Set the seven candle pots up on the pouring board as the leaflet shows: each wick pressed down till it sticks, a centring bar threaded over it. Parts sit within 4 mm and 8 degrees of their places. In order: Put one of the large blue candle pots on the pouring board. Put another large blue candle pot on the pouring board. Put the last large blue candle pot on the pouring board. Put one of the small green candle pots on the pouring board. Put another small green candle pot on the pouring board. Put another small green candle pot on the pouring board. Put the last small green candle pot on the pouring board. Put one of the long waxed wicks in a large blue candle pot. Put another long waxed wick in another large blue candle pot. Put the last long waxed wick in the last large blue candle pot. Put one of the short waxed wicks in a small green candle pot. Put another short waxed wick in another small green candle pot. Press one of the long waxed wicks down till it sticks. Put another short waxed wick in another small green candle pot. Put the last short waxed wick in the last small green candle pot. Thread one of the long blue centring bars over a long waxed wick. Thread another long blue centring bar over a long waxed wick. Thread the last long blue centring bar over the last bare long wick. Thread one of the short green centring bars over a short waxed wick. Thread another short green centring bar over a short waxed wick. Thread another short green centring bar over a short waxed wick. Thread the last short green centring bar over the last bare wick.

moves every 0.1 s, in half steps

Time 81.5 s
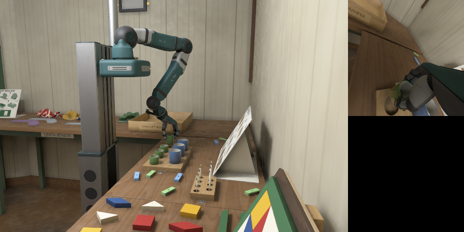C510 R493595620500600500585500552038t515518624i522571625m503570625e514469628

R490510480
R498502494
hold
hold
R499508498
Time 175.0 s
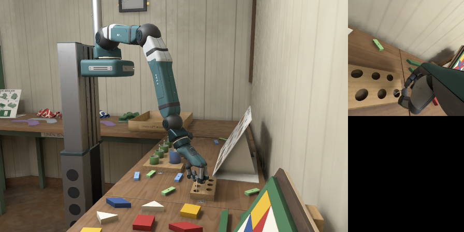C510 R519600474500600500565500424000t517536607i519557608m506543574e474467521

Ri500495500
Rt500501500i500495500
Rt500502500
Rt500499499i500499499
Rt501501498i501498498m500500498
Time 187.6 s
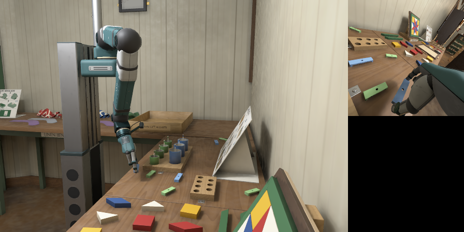C510 R459598520527596502511499401045t515506624i515588625m506544568e456473510

R507392508500496500500
R518396524501490502500m500500497
R532418544501480502500
R548448567501470502500m500500497
R557474579501464502500
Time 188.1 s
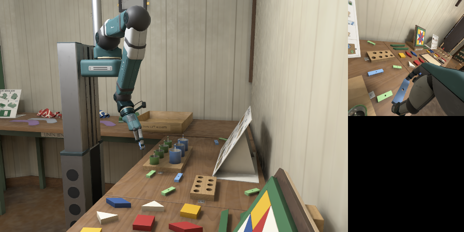C510 R465578530525597507527500404045t515506624i515588625m506544564e464452514

R561490582500460500500
R558498581500460500500
R556500579500460500500
R555500577500460500500
R555500577500460500500
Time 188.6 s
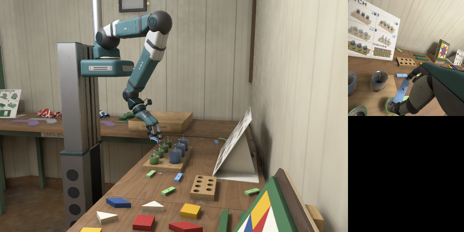C510 R479577550520597514559499419045t515506624i515588625m506544563e485452533

R555500577500460500500
R556498579500460500500
R556498579500460500500
R557500583499460502500
R560500586498460501500
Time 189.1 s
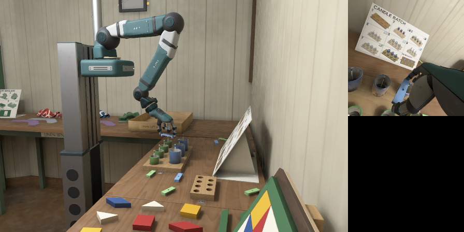C510 R493577570513598518583500445045t515506624i515588625m506544563e499449558

R561498590500460500500
R562500594500462500500
R565502597500462500500
R561508590498466501500
R550514575500474500500
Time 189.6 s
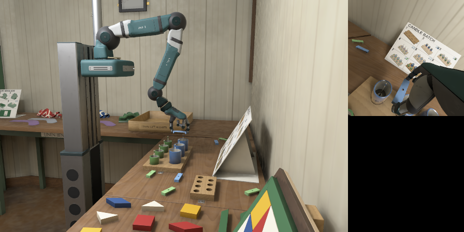C510 R509578592506598519597499474045t515506624i515588625m506544563e502443584

R532516551500484500500
R514510525
hold
hold
hold
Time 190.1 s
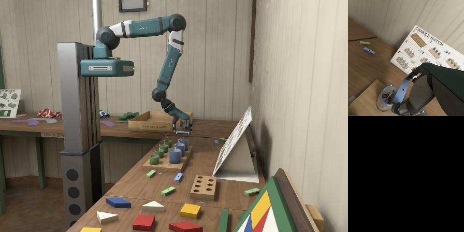C510 R512580597505598520598499479045t515506624i515588625m506544563e503444590

R501508518500494500500
R502516535500490500500
R502524529500492500500t502512500i500488500m500501499
R502528512
R498530501
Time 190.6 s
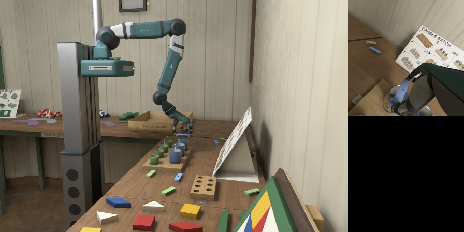C510 R512585602504598520599499483045t516506624i515588625m506545562e503448594

R498530499
R498530501
R501528502
R498518501
Rt499512499
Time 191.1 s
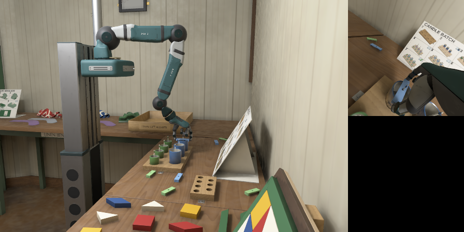C510 R512592602504598520599499483045t516506624i515588625m506545562e504456594

hold
hold
hold
Rt501509500i501491500
Rt500503500i500497500
Rt500499500i500501500
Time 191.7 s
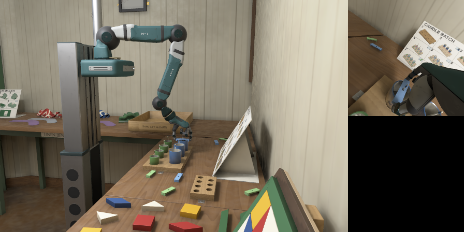C510 R512591602504598520599499483046t515506624i515589625m506545562e504456594

Rt500497500i500503500
Rt500495500i500505500
Rt500490500i500509500m500499505
Rt500492500i500506500m500498507
Rt500496500i500502500m500499509
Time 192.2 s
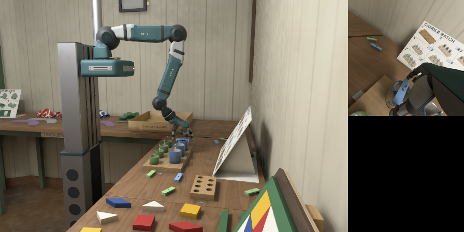C510 R512591602504598520599499483060t515496624i515598625m506544567e504456594

R500494500m500500506
R500468500m500501504
R505440503500498500500m500500502
R525428520496490499500
R546436540492480500500m500500501
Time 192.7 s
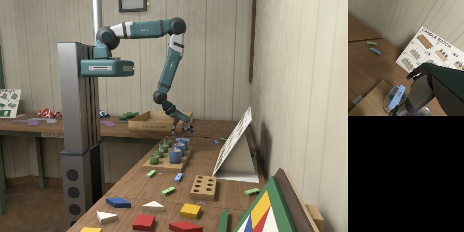C510 R513582603504598519599499486060t515496624i515598625m506543573e502445595

R568458559489472499500
R582480571487468498500
R588494576485466498500
R588498576485466498500
R586498576486468496500
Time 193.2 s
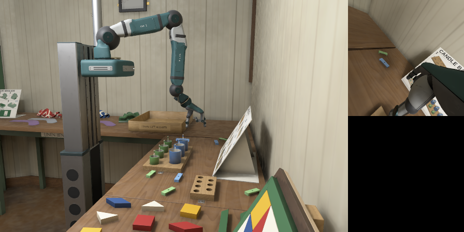C510 R533576619501600508599498514060t515496624i515598625m506544574e498437606

R586498576486468496500
R586498576486470496500
R586498576486472496500
R586500576486472496500
R584508575486472496500
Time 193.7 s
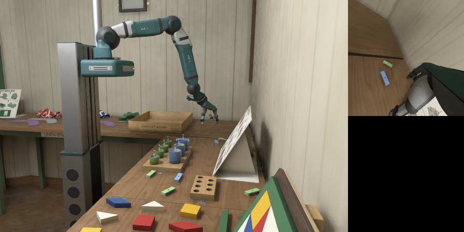C510 R556576638503600495592499540060t515496624i515598625m506544574e498443614

R577526568488476495500
R569550561490480495500
R543580539494486495500
R518598518
R503596503
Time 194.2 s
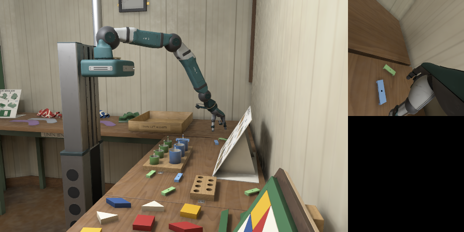C510 R570591650506599488584501554060t515496624i515598625m506544574e498466618

R499578498
R498546499
R498520499
hold
hold
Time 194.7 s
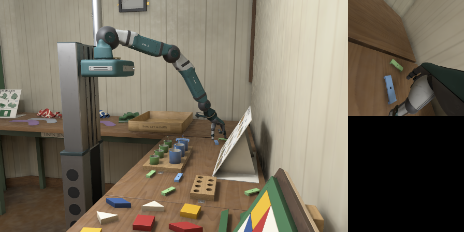C510 R570602650507599489584500554060t515496624i515598625m506544574e496478618

R510498499505504496500
R521498500510510493500
R527500500512512490500
R527500498514512490500
R527500500514512490500
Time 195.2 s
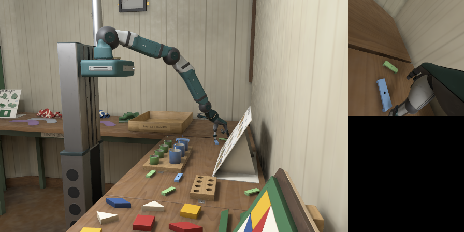C510 R575602651512599496588491547060t515496624i515598625m506544574e496481616

R527498500514512492500
R527500500514512492500
R527500500514510490500
R523512499512510490500
R518524499510508493500
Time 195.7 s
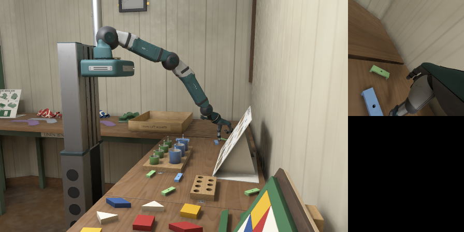C510 R583602651520598506591479536060t515496624i515598625m506544574e495489614

R498530499507504496500
R475526499
R457516503501498498500
R447506506499496498500
R444504515500494500500t501500500
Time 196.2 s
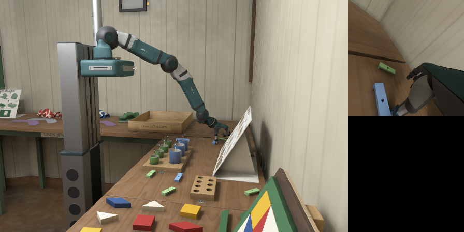C510 R576607652523597509590476535058t514497624i515598625m506544574e494490615

R446502523500492500500
R459496523
R473488515498496501500
R486476508495494504500
R489470505491494505500
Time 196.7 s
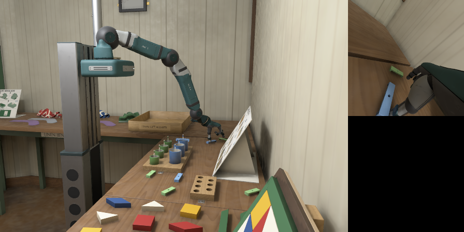C510 R567605656521597509589477540059t515497624i515598625m506544574e495482620

R491478505488492508500
R490492503486490508500
R492498500486490508500
R492500500486490508500
R490498501486488508500
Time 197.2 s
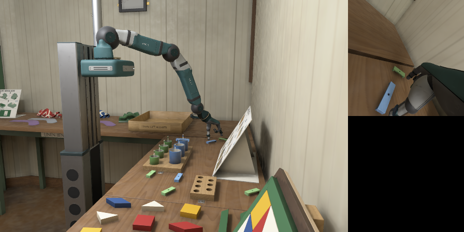C510 R565602656515599499586488550059t515497624i515598625m506544574e495476621

R490498503486488508500
R490498503486488508500
R492500502488490508500
R494500502492494507500
R498500501497498503500
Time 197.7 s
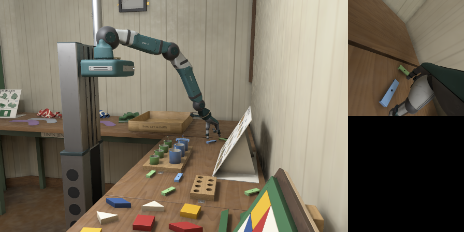C510 R563602656508599489581499558059t515497624i515598625m506544574e495474622

hold
hold
R490518509500498500500
R480534517500496500500
R483540513500496500500
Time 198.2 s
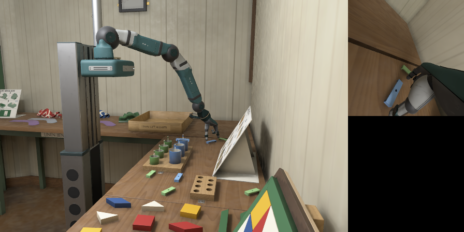C510 R561605658508599489580500559059t515497624i515598625m506544574e494477623

R494532506
R501520502
R500508500
hold
hold
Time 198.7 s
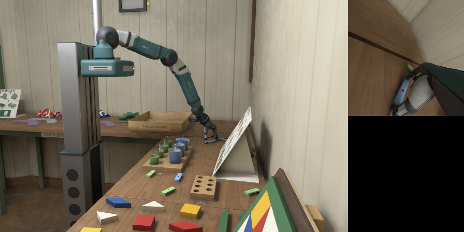C510 R560610659508599489580500560059t515497624i515598625m506544574e493483623

Rt500506500i501494500
hold
Rt500506500i500494500
Rt500505500i500494500
Rt500506500i500494500
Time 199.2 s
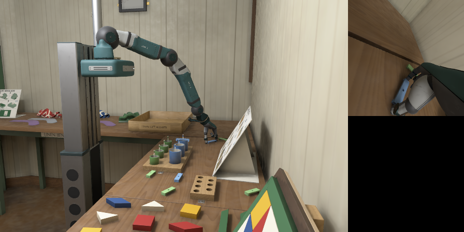C510 R560610659508599489580500560047t515504624i515589625m506544574e493483623

Rt500502500i500499500
Rt500504500i500496500
Rt500508500i500491500m500500497
R500494500t500511500i500488500
R500468500t500511500m500500497
R500436500t501513500i501488500m500500497
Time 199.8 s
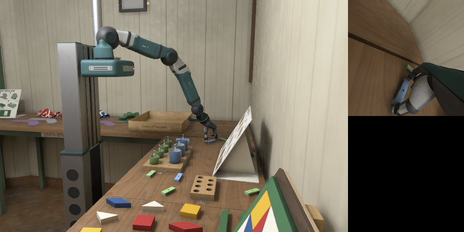C510 R560608659508599489580500560045t515505624i515587625m506544571e494480623

R502408499m500500497
R499396496m500500497
R493394485
R484402469499504502500t500512500m500500497
R470428442499508502500
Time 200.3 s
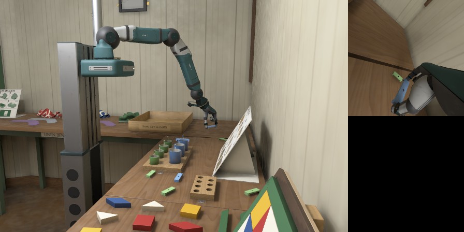C510 R558583656509599489581499559045t516505624i515587625m506544567e495453623

R456456417500510500500m500500497
R447482403500512500500
R448494399499514502500
R448500399499516502500t500513500m500501498
R448500399498516501500
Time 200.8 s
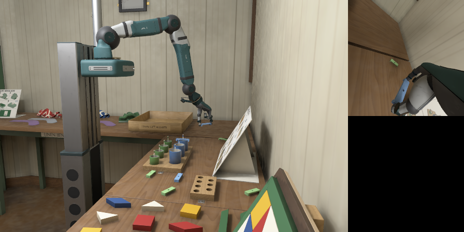C510 R546577633507599488587500550045t515505624i515587625m506544563e497440614

R448502399500516500500
R448500399500518500500
R448500399500520500500
R448500399498520501500
R448502399498522501500
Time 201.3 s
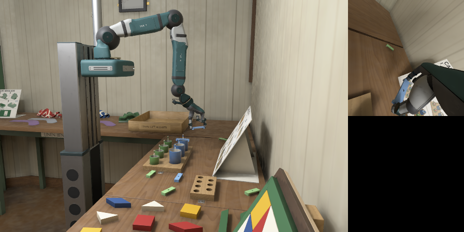C510 R532577608506599487594499535045t515506624i515587625m506545562e499436600

R448502397498524501500
R448500397498526501500
R448500397498526501500
R448500397498528501500
R448502397498530501500
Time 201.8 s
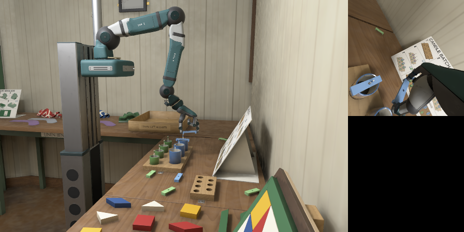C510 R518577583502599486599499513045t515506624i515587625m506545562e501437582

R448502397498530501500
R448500397498532501500
R448502397500534500500
R448504399500534500500
R455512413498528501500
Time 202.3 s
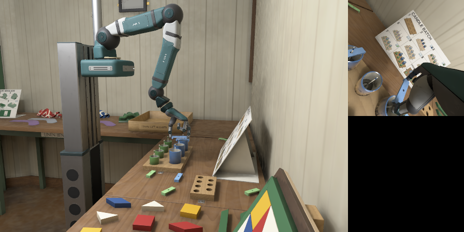C510 R505578558498599486599499484045t515506624i515587625m506545562e497439559

R465518433498522501500
R480516462t502512500
R493506483
hold
hold
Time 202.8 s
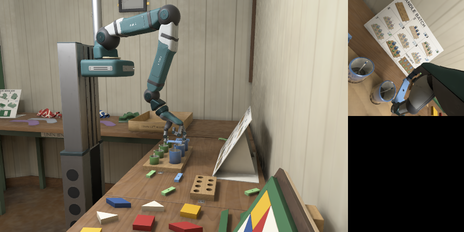C510 R500580549497599486597499475046t516505624i515587625m506545562e494443550

hold
hold
R503508518500494500500
R506516534500490500500
R504524528500492500500
R504528511
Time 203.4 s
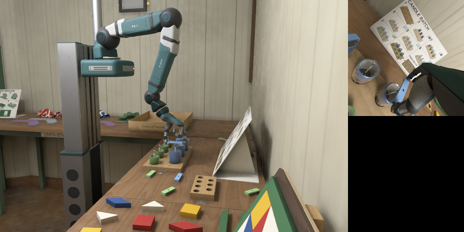C510 R501583553497599486598500479046t516505624i515587625m506545562e496446553

R501530502
R500530500t500513500
R501530502
R501528502
R500518500
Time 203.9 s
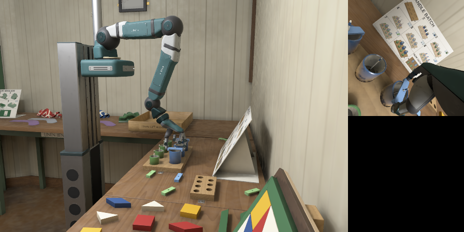C510 R501591554498599486598500480045t516506624i515587625m506545562e498454553

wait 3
Rt499509500i500491500
Rt500503500i500497500
Rt500499500i500501500
Rt500497500i500503500
Rt500495500i500505500
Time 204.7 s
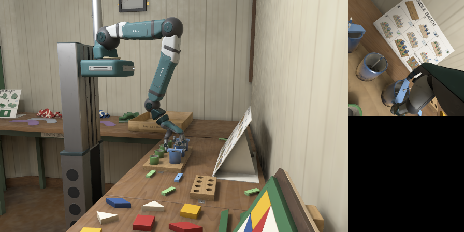C510 R501592554498599486598500479048t516504624i515590625m506545562e498455553

Rt500490500i500510500m500499505
Rt500494500i500507500m500499506
Ri500503500m500500506
R500494500i500499500m500500506
R500466500m500500506
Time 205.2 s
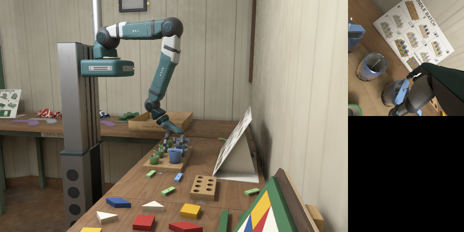C510 R501591554498599486598499479060t515496624i515598625m506544570e498455553

R501438496500502500500
R499428475504512499500
R498438453506524498500
R498462432510532497500
R497482421510536497500
